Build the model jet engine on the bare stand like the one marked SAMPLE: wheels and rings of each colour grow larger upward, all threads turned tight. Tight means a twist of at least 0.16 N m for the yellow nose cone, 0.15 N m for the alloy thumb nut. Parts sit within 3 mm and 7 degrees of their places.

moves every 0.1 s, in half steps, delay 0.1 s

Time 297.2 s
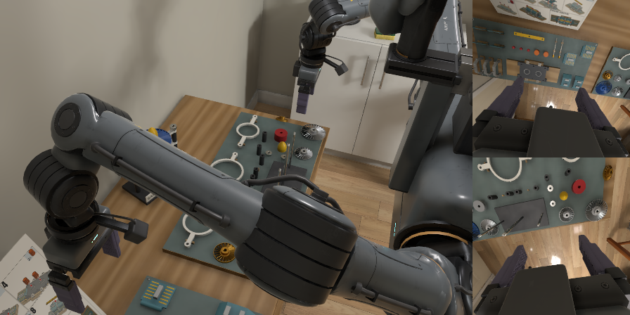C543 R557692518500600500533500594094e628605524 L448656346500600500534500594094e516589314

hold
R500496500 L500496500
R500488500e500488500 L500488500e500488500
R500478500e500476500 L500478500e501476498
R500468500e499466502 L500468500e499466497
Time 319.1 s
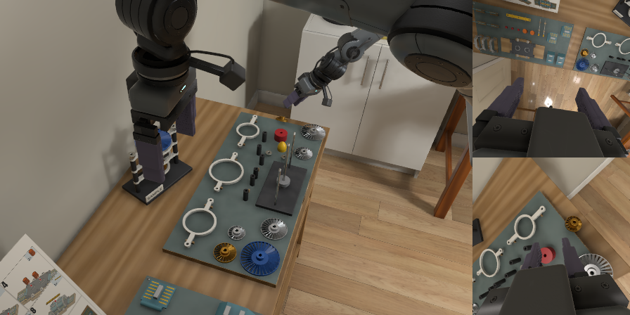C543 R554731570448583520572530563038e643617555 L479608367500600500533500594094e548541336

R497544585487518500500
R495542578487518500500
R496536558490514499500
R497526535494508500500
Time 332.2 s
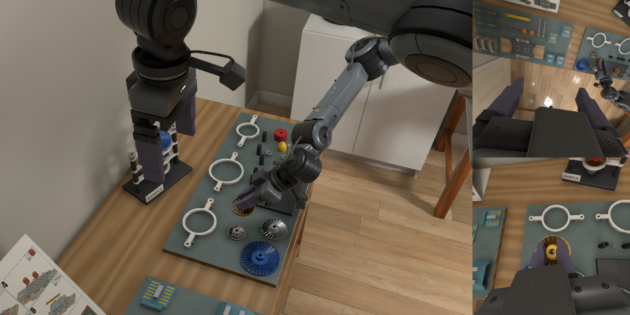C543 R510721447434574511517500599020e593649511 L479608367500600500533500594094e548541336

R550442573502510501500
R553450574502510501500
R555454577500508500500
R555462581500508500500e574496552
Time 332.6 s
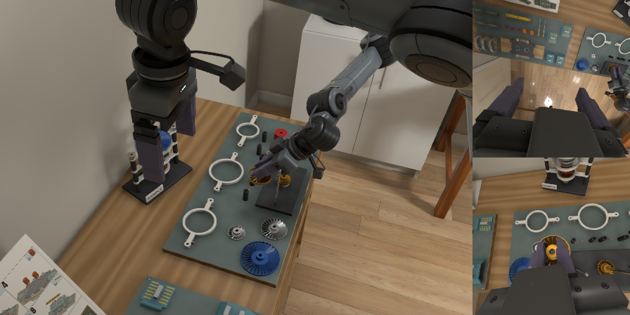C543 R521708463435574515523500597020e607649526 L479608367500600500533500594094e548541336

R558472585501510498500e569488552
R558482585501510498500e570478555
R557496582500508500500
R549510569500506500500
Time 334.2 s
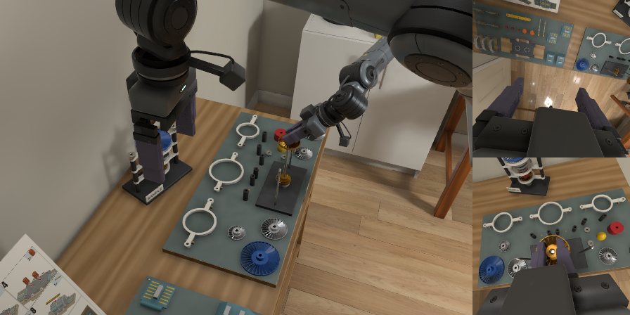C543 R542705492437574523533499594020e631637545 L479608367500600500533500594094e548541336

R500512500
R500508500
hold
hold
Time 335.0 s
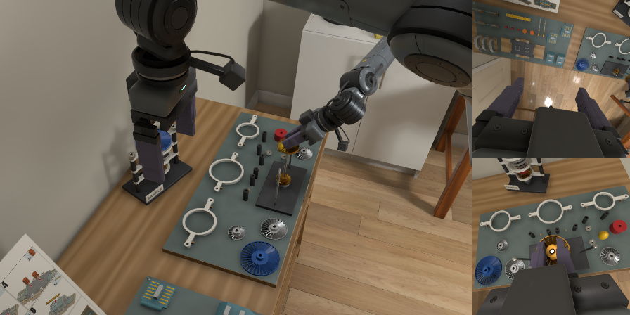C543 R542710492437574523533499594020e630637545 L479608367500600500533500594094e548541336

R500572500e471508486
R500576500e474516483
R503576499e478522478
R503570499e480524477
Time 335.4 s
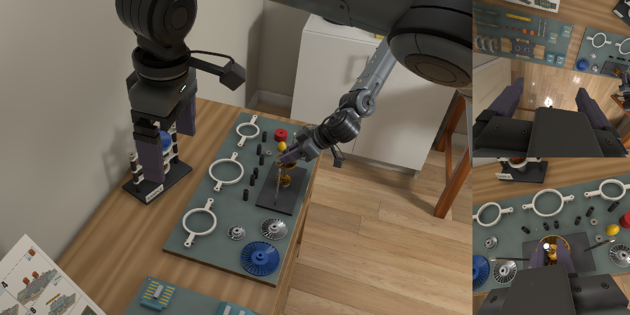C543 R542726492437574523533499594020e624639543 L479608367500600500533500594094e548541336

R500562500e484524478
R502546501e490518484
R500528500500500500512
R500512500
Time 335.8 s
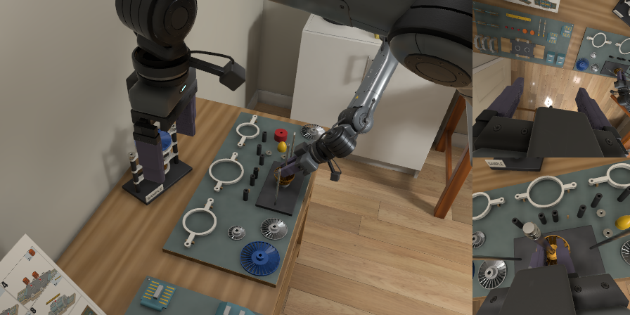C543 R542738492437574523533499594020e621644538 L479608367500600500533500594094e548541336

hold
R502502501
hold
hold
hold
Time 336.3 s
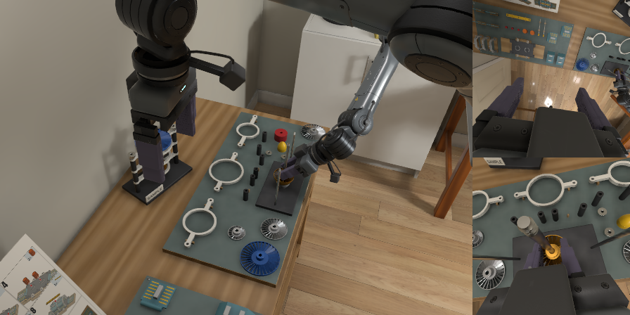C543 R542739492437574523533499594032e620645537 L479608367500600500533500594094e548541336

hold
R516484495500502500500
R535468495500504500530
R560466509500510500500
R579472535500518500500e529472528
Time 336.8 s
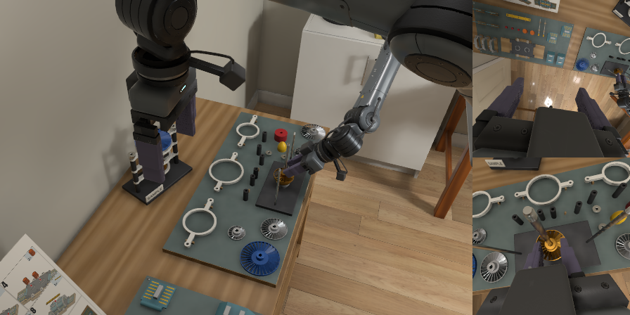C543 R548735492437574524536500593032e622643539 L479608367500600500533500594094e548541336

R577488561500520500500e534470530
R558502585500520500500e545472530
R536510600500522500500e552474528
R513514607500522500500e547476522
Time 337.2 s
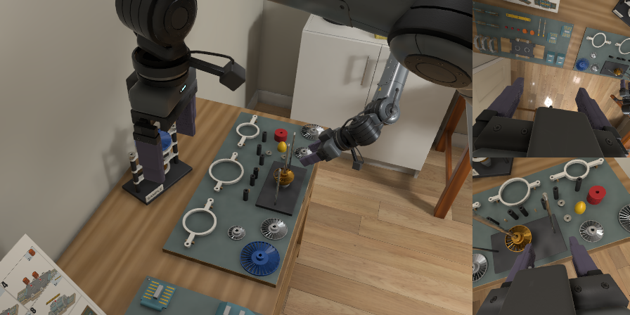C543 R563733507442574533549500587062e631637546 L479608367500600500533500594094e548541336

R492514607500520500500e537480516
R479512607500520500500e524484510
R466508603500520500500e509492505
R457508598501520498500e496498501
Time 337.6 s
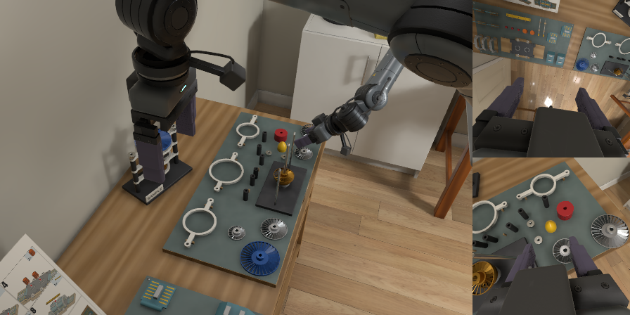C543 R560736531448574542563500578062e639633549 L479608367500600500533500594094e548541336

R451508591501520498500e483506494
R450508582498520499500e476512490
R459510560498516499500e476512490
R473508537500510500500
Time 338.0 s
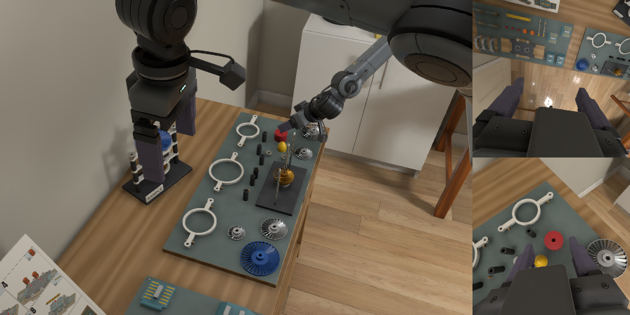C543 R550738550455575549574500567062e636634548 L479608367500600500533500594094e548541336

R486504516
hold
hold
hold
R497522501
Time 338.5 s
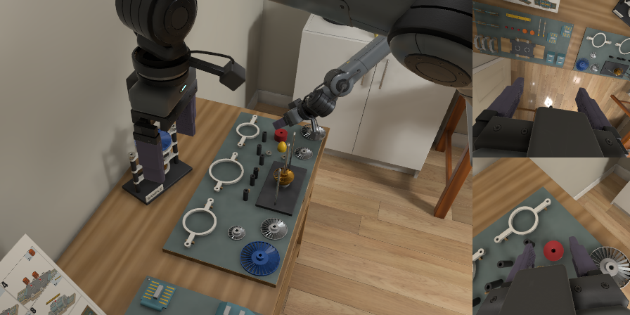C543 R547739554457575551576500565062e633635547 L479608367500600500533500594094e548541336

R497546501
R498552499
R497546501
R499538502
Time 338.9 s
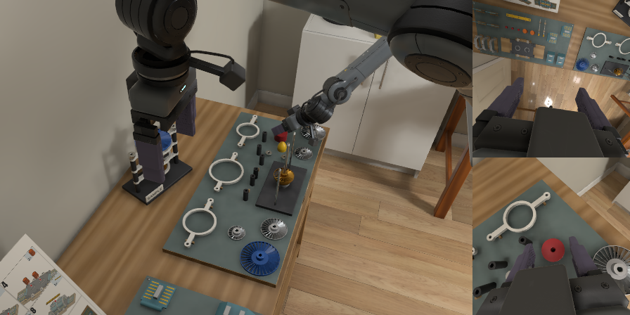C543 R547747554457575551576500565062e630640544 L479608367500600500533500594094e548541336

R500528500
R500514500
hold
hold
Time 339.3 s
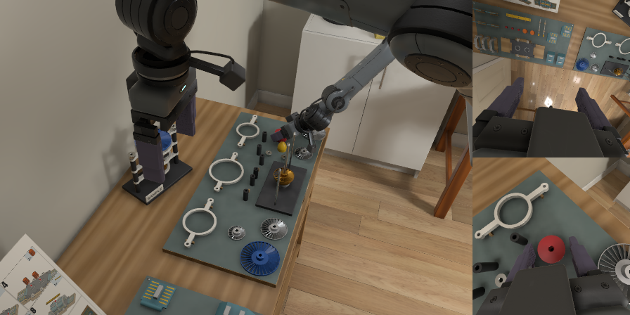C543 R546753554457574551576500565062e628644541 L479608367500600500533500594094e548541336

R502500501500500500460
R500500500500500500460
R500500500500500500460
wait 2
R500500500500500500460
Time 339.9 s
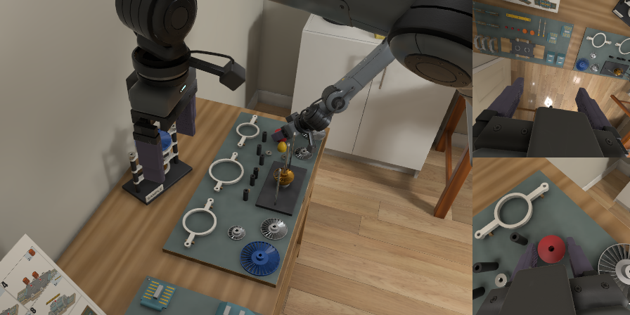C543 R547753554457574551576500565047e628644541 L479608367500600500533500594094e548541336

R500496500500500500490
R500482500500500500490e501484511
R499462497500498500490
R497440484500492500500
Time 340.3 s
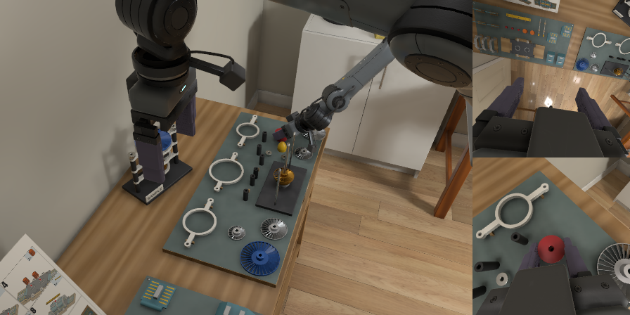C543 R547751554457575551576500565044e628642542 L479608367500600500533500594094e548541336

R498426468500486500500
R496418454500484500500
R495416444500482500500e522458524
R495418437500482500500e517460520
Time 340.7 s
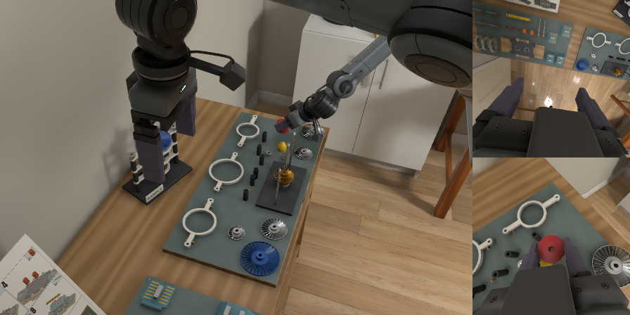C543 R546735547452575546569500572044e634634548 L479608367500600500533500594094e548541336

R495420433500482500500e514468515
R494426429500482500500e509476511
R495430425500482500500
R495434420500480500500
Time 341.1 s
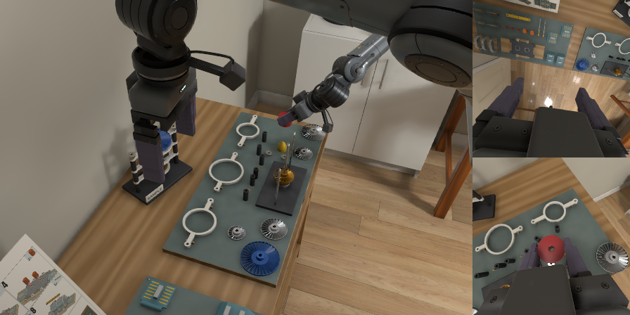C543 R545718532446575539558500581044e638626552 L479608367500600500533500594094e548541336

R495440414500480500500
R495450408500482500500
R496460404500482500500e463512486
R496476404500482500500e456518481
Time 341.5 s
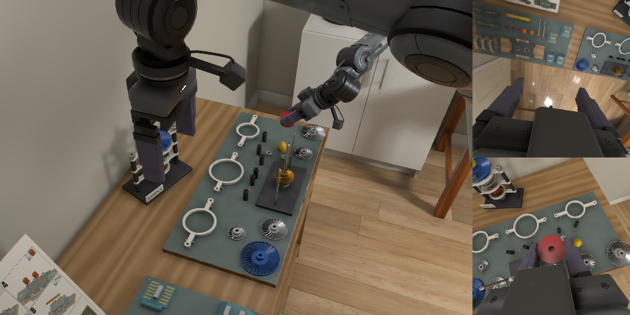C543 R544704513441574531546500589044e636626551 L479608367500600500533500594094e548541336

R494490410500484500500e456528479
R498508430500488500500e466524480
R499516460500492500500e478510489
R499510483e491502497
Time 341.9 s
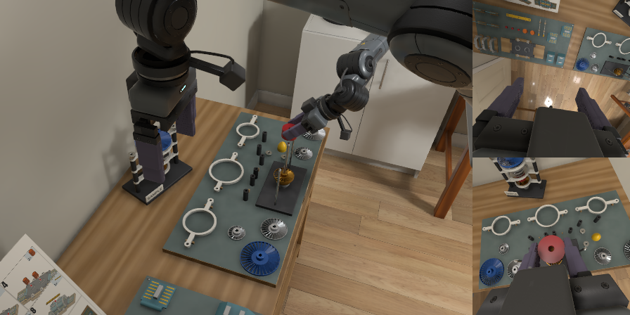C543 R543701494437574524535499594044e627631548 L479608367500600500533500594094e548541337

R499502496e498500499
Re500498500
hold
hold
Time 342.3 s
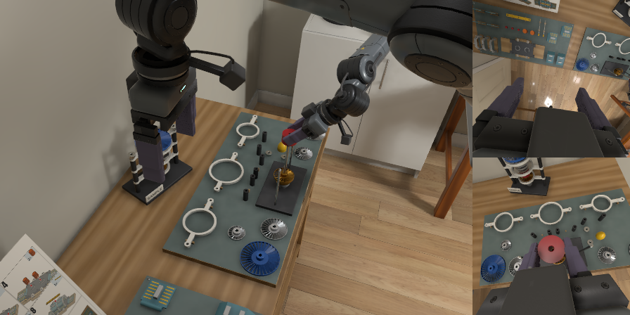C543 R543703492437574522533500594044e625631547 L479608367500600500533500594094e548541336

R499506502
R499510502
R500510500
R501508498
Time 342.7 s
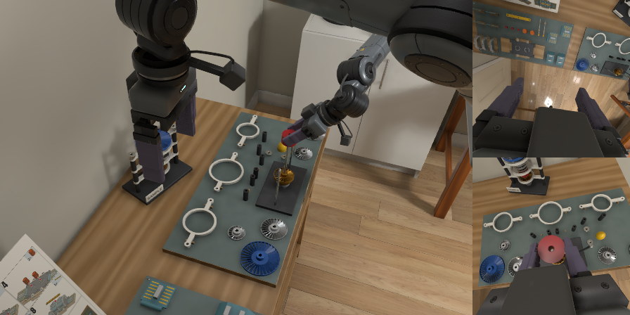C543 R543704492437574522533500594044e625631547 L479608367500600500533500594094e548541336

R501510498
R500510500
hold
R500502500
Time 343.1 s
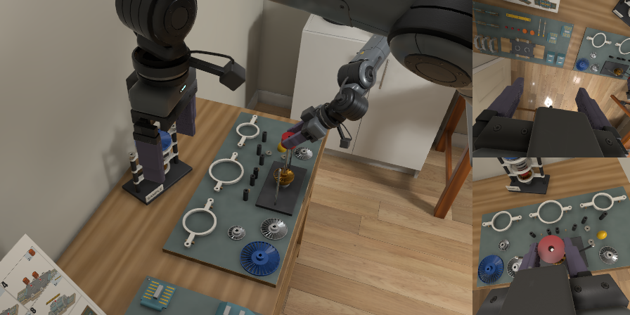C543 R543706492437574522533500594044e625630547 L479608367500600500533500594094e548541336

hold
hold
R500518500
R500536500
R500552500
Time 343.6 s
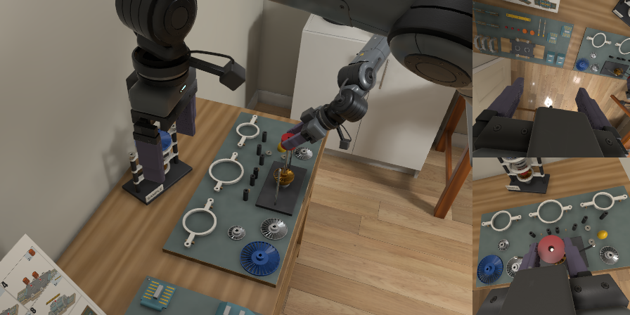C543 R543708492437574522533500594044e624630547 L479608367500600500533500594094e548541336

R500564500
R500570500
R502570501e473516480
R502562501e475516481
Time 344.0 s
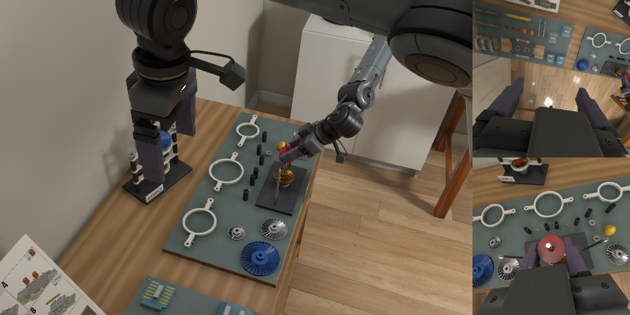C543 R543722492437574523533500594044e619633544 L479608367500600500533500594094e548541336

R500552500e481518481
R502538501
R500522500498500499512
R500510500
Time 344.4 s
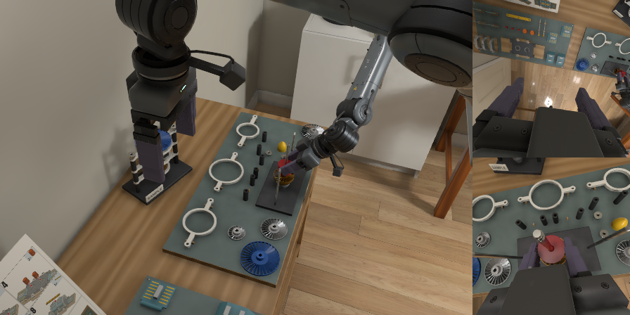C543 R543734492437574522533500594044e615637540 L479608367500600500533500594094e548541336

R500502500500500500500
hold
hold
R500500500
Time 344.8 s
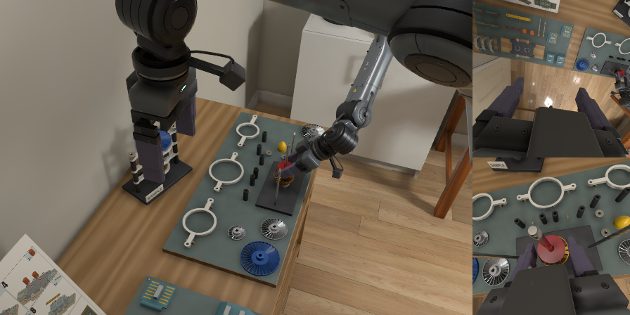C543 R543735492437575522533500594056e615637540 L479608367500600500533500594094e548541336

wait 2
R514484496
R529468489500500500482
R539462479499498496500
R544464464498494493500e511488512
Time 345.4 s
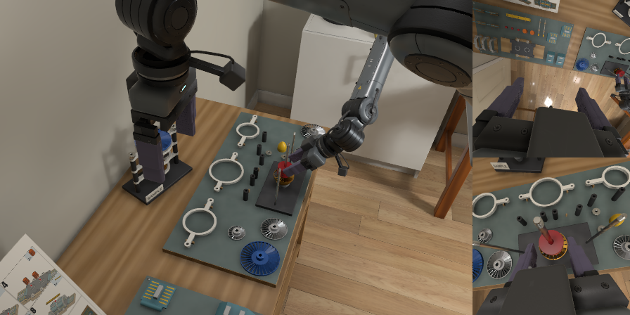C543 R547730490437575522533500594056e616636541 L479608367500600500533500594094e548541336

R536480436499492491500e500510494
R520498414498492487500e497544472
R492514403497490484500
R464522410498490487500
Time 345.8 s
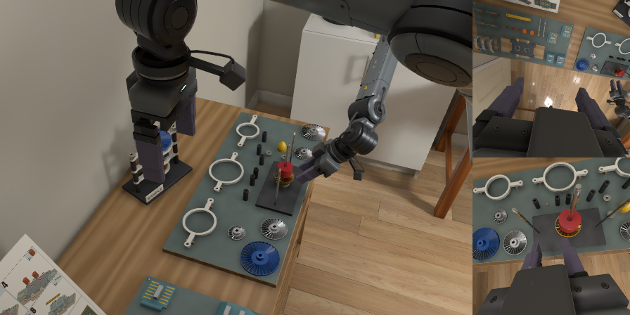C543 R553727474443580516527499596038e618639540 L479608367500600500533500594094e548541336

R443526422498492487500
R431524433497490484500e476568420
R424522443497490484500e461548420
R414520453496490486500e450530420
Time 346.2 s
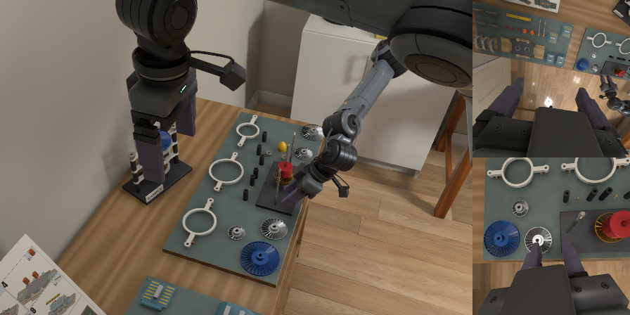C543 R540733458451586511519499598038e614656524 L479609367500600500533500594094e548541336

R411518458496490486500e442514422
R408516465496490486500e435498424
R411514471498490487500e432486425
R419514477498492487500e435480428
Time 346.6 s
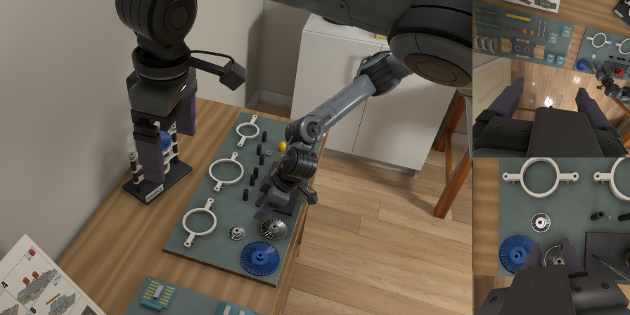C543 R520737449460592505512499599038e601659506 L479608367500600500533500594094e548541336

R437512486497494491500
R460510495499496496500
R481506500501498498500
hold
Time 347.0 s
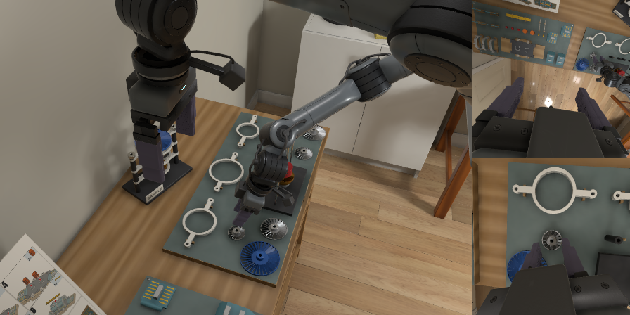C543 R507740446466594503507500600038e590655493 L479608367500600500533500594094e548541336

hold
hold
R498524499
R496548499
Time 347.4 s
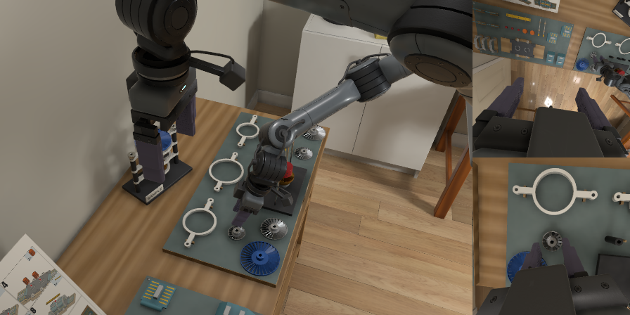C543 R507740446466594503507500600038e589655493 L479608367500600500533500594094e548541336

R496552499
R496546499
R498538499
R498528499
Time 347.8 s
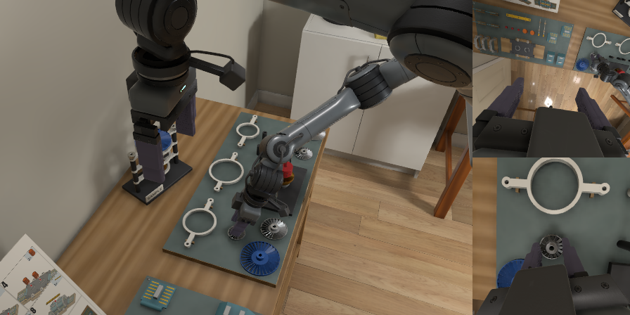C543 R506751446466594503507500600038e589656487 L479608367500600500533500594094e548541336

R497514501
hold
hold
hold
R500500500500500500462
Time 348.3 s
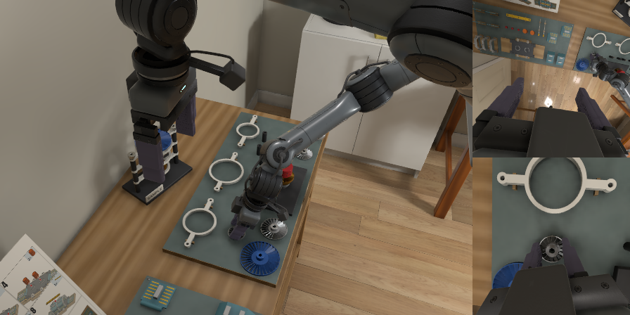C543 R506754446466594503507500600038e589657484 L479608367500600500533500594094e548541336

hold
hold
hold
hold
hold
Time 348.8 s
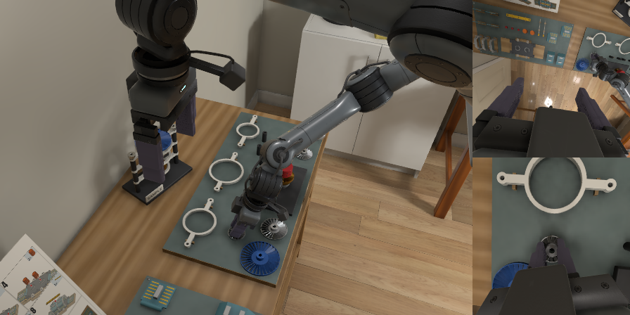C543 R506754446466594503507500600021e589657484 L479608367500600500533500594094e548541336

hold
hold
R500490500
R501472503
R506452508500502500500e503492537
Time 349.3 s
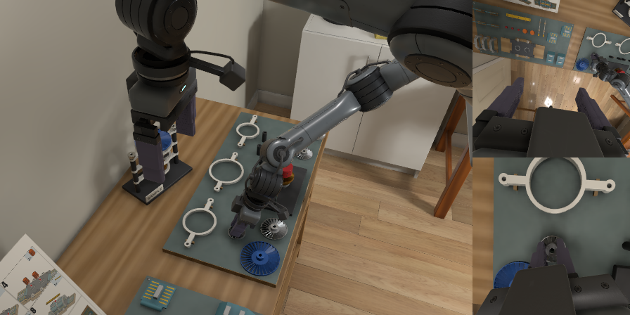C543 R506752446466594503507500600020e589657485 L479608367500600500533500594094e548541336

R513436519500506500500e508494551
R522424528501508498500e519500559
R532420538499508497500e527502559
R534418545500508500500e529502554
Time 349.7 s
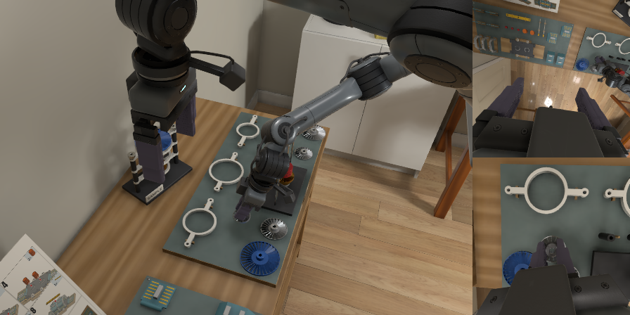C543 R510737451466594504512500599020e591656496 L479608367500600500533500594094e548541336

R536420550500510500500e527502545
R542424552501510498500e526504536
R543426554501510498500e523500533
R544430559501510498500e507476549
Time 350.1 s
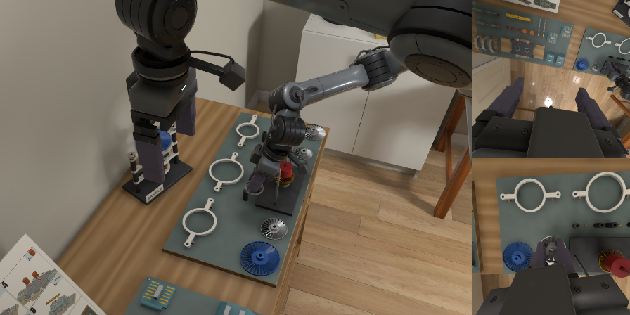C543 R519719462466594506518500598020e598657507 L479608367500600500533500594094e548541336

R547436562501510498500e488428582
R551444568501510498500e488400599
R558456574499510496500e510408592
R562470573499510496500e530424581
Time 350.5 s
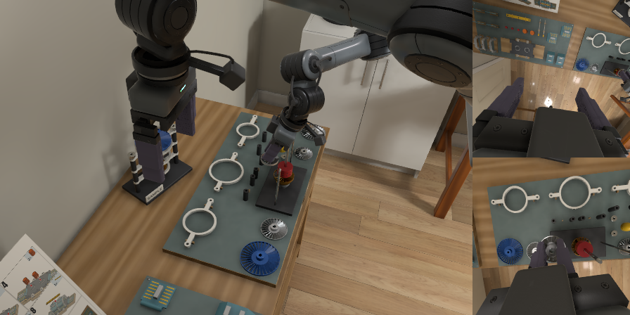C543 R529705476466594509525500597020e599644524 L479608367500600500533500594094e548541336

R560484573501510498500e541430575
R550500561500508500500e539442559
R533512540498506499500e530462537
R518514521e517480518
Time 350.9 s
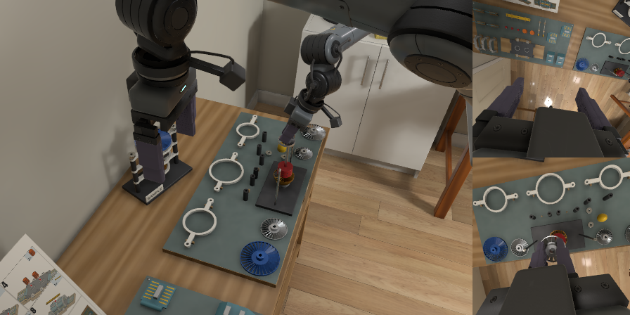C543 R541703490467594511532500595020e607628540 L479609367500600500533500594094e548541336

R508508509
hold
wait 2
R498502499
R498506499
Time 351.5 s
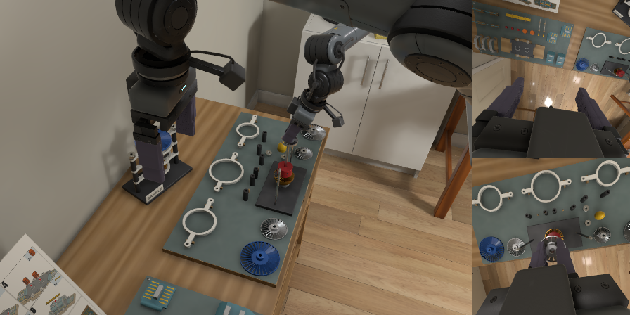C543 R543704492467594511533500595020e609626542 L479608367500600500533500594094e548541336

R498508499
R500510500
R500512500
R500512500
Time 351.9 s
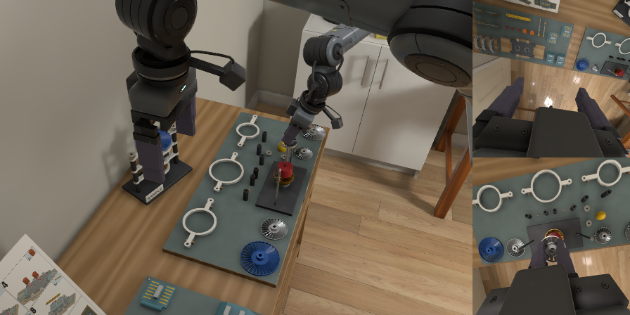C543 R543706492467594511533500595020e609627542 L479608367500600500533500594094e548541336

R500508500
hold
hold
hold
